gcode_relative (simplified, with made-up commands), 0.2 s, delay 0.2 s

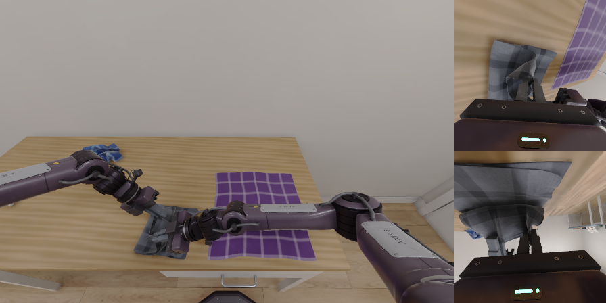R 329 228 890, -1 88 -48, -100 0 0, 4. L 405 236 891, -10 -51 -85, 6 -86 51, 10. Base. Head 0 45. Camera 137 2 1479, 70 0 -71, 0 -100 0

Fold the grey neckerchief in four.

T1 G91 G1 X-1.0 Y-2.0 Z-1.7 A0.3 B0.0 C0.0 S4.3
T2 G91 G1 X1.4 Y-6.2 Z1.2 A4.0 B1.8 C-0.3 S7.4
